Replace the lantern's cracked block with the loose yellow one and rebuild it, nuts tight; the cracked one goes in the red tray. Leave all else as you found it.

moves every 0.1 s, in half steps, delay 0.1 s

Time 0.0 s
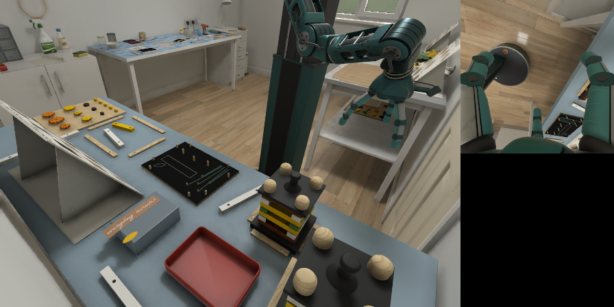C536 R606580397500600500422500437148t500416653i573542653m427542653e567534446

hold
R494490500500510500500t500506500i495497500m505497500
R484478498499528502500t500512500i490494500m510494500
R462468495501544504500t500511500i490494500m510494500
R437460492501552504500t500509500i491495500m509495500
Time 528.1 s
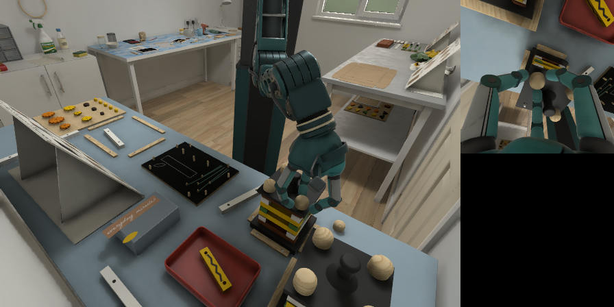C536 R540588334500600500432500574035t500474653i522513652m477513653e529547411

hold
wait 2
R501502498
hold
R500500500
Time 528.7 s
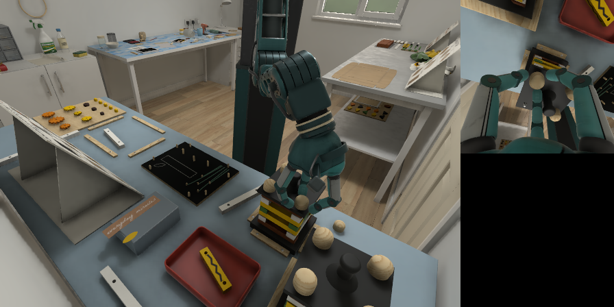C536 R540588334500600500433500574035t500474653i522513652m477513653e529547411

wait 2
Rt500505500i495497500m505497500
Ri492495500
Rt500506500i496498500
Rt500506500i495497500m505497500
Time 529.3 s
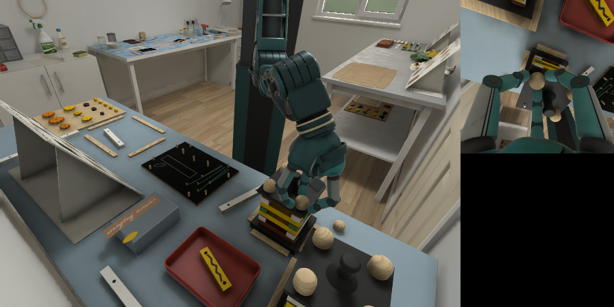C536 R540588334500600500433500574028t500478653i519511653m480511653e529547411

Rt500501499i499499499m501499499
Rt500509495i487492493m512493493
Rt500518490i476486484m523487485
Rt500525486i469482477m530483478
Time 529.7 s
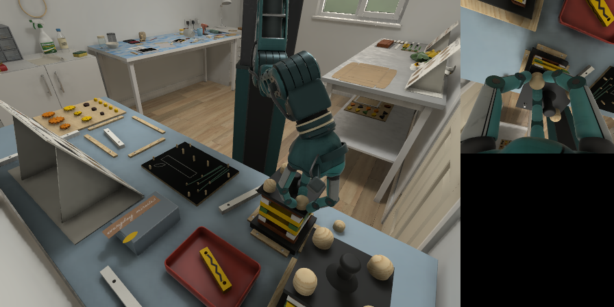C536 R540588334500600500433500574023t500480652i517510652m483510652e529547411

R500498500500514500500t500525486i469482477m530483479
R500498500500540500500
R500498500500556500500t500525485i468482476m531482477
R500498500500562500500t500527484i467481474m533481475
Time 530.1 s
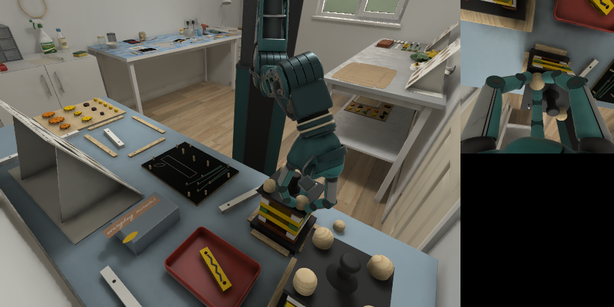C536 R540589334500600500448500585020t500482652i515509651m484509651e530547412

R500498500500550500500
R500498500498526499500
hold
hold
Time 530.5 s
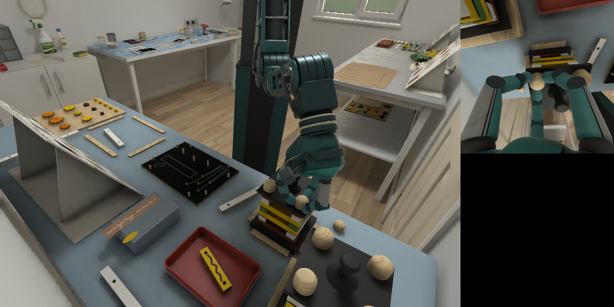C536 R540589334500600500473500596019t500482651i515509651m484509651e531548414

hold
hold
R500496500
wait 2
Rt500514493i481489489m518490490
Rt500499500i499500500m501500500
Ri501500500m499500500
Rt500499500i501501500m499501500
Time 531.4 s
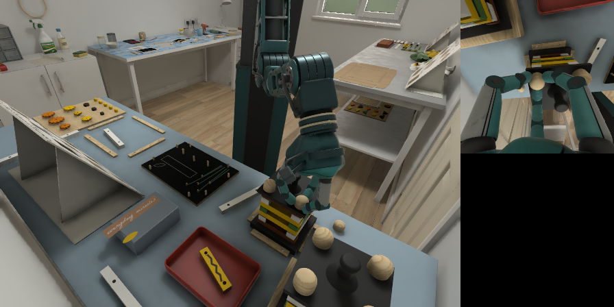C536 R540588334500600500473500596022t500480652i516509652m483510652e532548414

Rt500499499i501501499m499500499
Rt500498499i502501499m499501499
Rt500494500i506503500m495503500
hold
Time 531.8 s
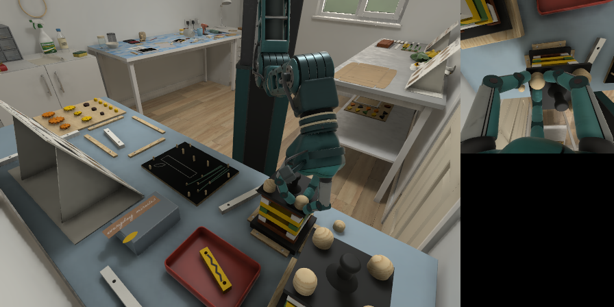C536 R540588334500600500474501597027t500478651i518511652m481511651e532548414

Rt500496501
hold
hold
hold
R500486500
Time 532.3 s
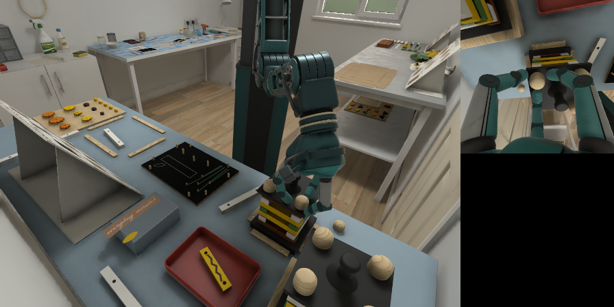C536 R540588334500600500474500597037t500473652i523514652m477513652e532548414

R500462500
R511450487502496501500
R531452467502488501500t500499500
R556478452500480500500
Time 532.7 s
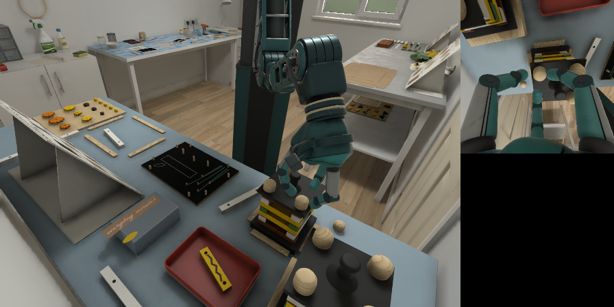C536 R541581333500600500473500596037t500473652i523514652m477513652e532547412

R578518450500476500500
R588550468500476500500
R588566498500476500500
R578576531498476499500
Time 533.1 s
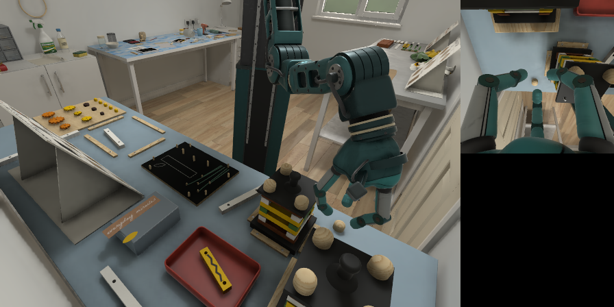C536 R558585323500600501456499590038t500472652i523514652m477513652e538541403

R564576557498476499500
R549576575498476499500
R536570581499478497500
R522564570501482498500
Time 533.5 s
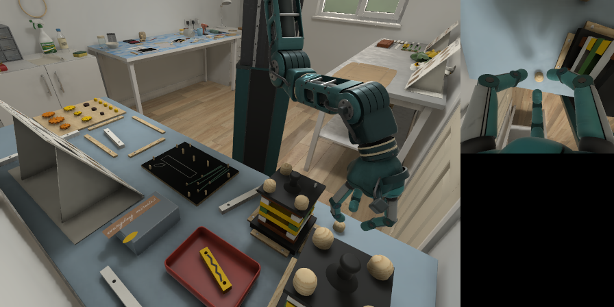C536 R572602336499600500440500580038t500472652i523514652m477513652e542546411

R510556544500486500500
R503540520500492500500
R502518507
hold
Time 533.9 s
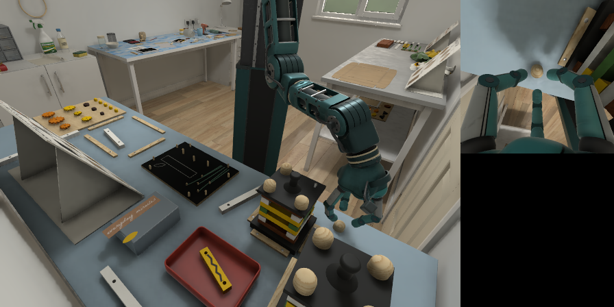C536 R574612345499600500434500575038t500472652i523514652m477513652e541550420

hold
hold
R500518500
R500536500
R500540500
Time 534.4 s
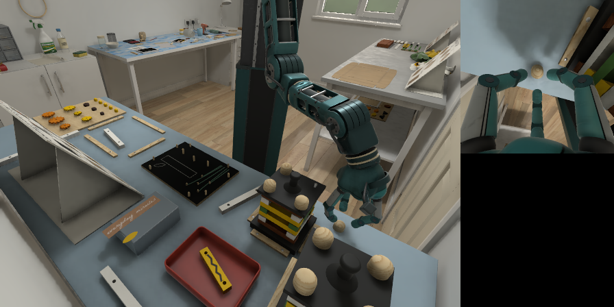C536 R574613345500600500434500575038t500472652i523514652m477513652e541550420

R500536500
R500522500
hold
hold
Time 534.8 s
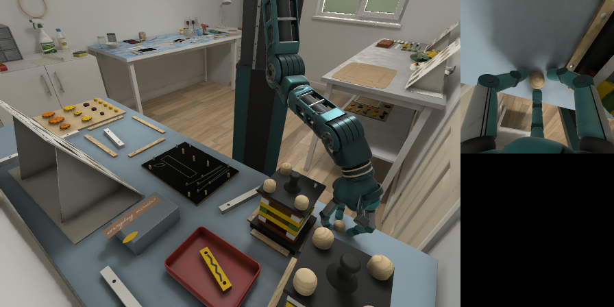C536 R574621345500600500434499575038t500472652i523514652m477513652e541550419

hold
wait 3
R500502500
hold
hold
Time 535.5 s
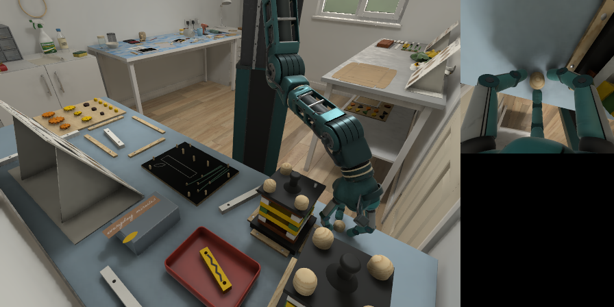C536 R574621345500600500434500575038t500472652i523514652m477513652e541550419

hold
Rt500505500i496497500m504498500
Rt500510500i491495500m509495500
Ri493496500m507496500
Rt500503499i495497498m505497498
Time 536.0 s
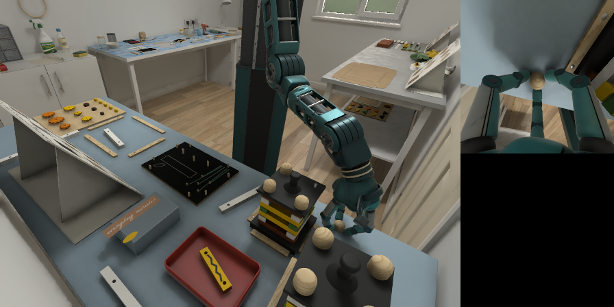C536 R574621345500600500434500575026t500479652i519511653m481511652e541550419

Rt500505497i491495495m508495495
Rt500508495i488493493m512493493
R500486500t500509496i489494495m511494495
R500462500t500508497
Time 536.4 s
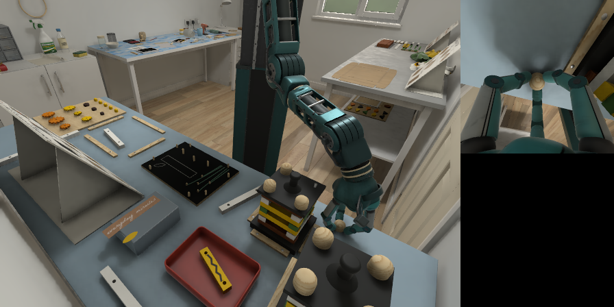C536 R574621345500600500434500575022t500480651i517510651m483510651e541550419

R496436492500488500500
R492418482500470500500
R480404474500454500500
R467396473500444500500
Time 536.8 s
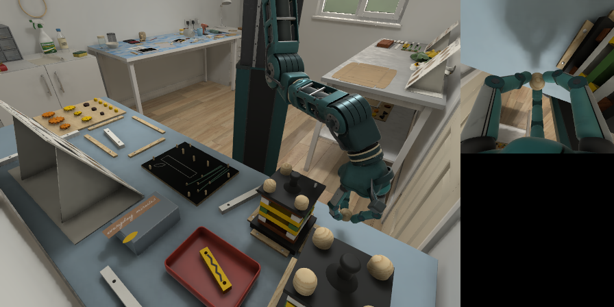C536 R573606342500600499423500564022t500481651i517510652m483510651e540549418

R455390484503440499500
R444392501503438499500
R437406522502440501500
R431428543502440501500
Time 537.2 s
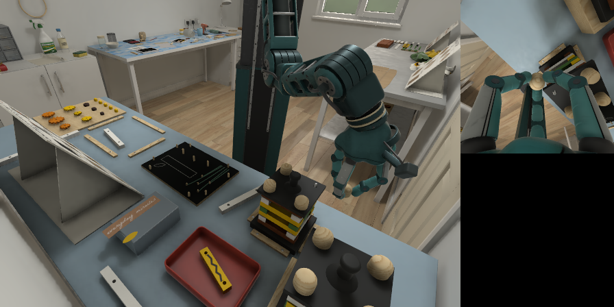C536 R562583341500600499403501524022t500481651i517510652m483510651e537545409

R443466545502448501500
R466516530502462501500
R486536514504478501500
hold
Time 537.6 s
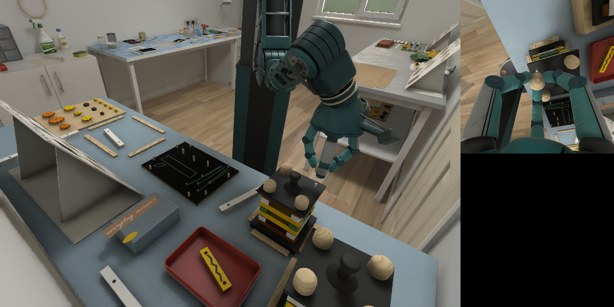C536 R552579348500600499400500491022t500481651i517510652m483510651e532545408

R502506501502498501500
hold
hold
R500510500
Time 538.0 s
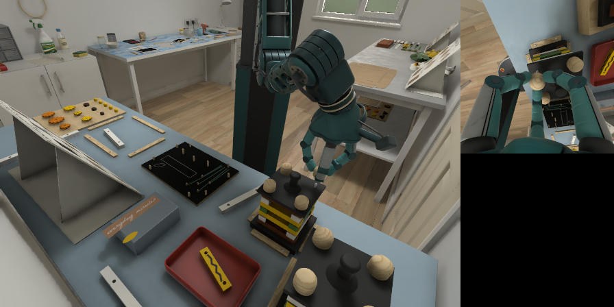C536 R552581348500600500401500489022t500481651i517510652m483510651e532545409

R500522500
R500526500
R501522498
R500520500
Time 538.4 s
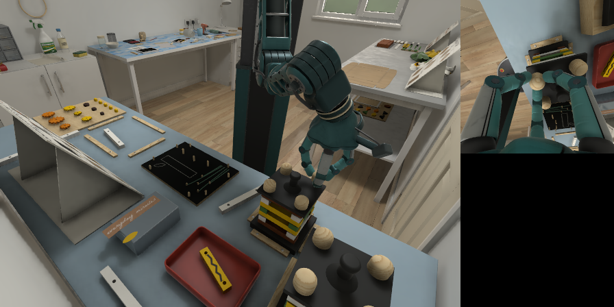C536 R552585348500600500401500489022t500481651i517510652m483510651e532546410

R500516500500506500500
R500510500500536500500
R500502500498568499500
R502502501498582499500
